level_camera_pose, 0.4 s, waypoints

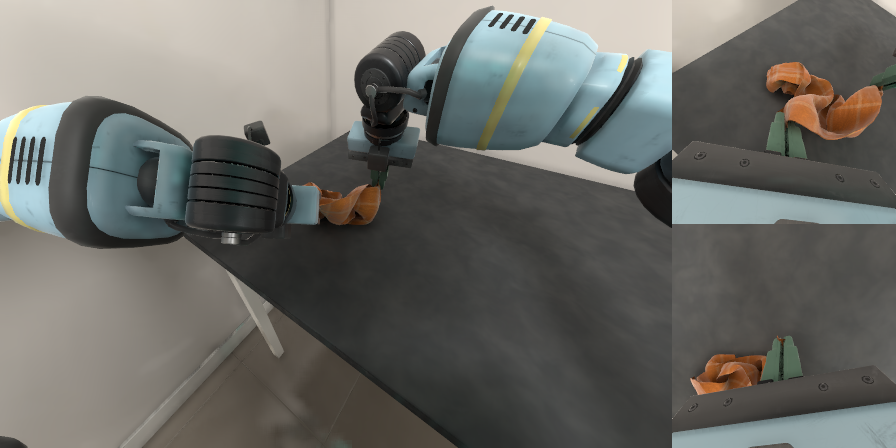R 89 254 401, 10 96 28, 95 0 -31, 2. L -74 256 308, 6 71 71, 100 -1 -7, 2. Base. Head 6 43. Camera 319, 0 68 73, 100 0 0
R522563350510596528595500469002 L482564327506571571600499493002 B500500500 E500500

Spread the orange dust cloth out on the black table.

R534559349508595531597500477000 L488559332511571570599500485000
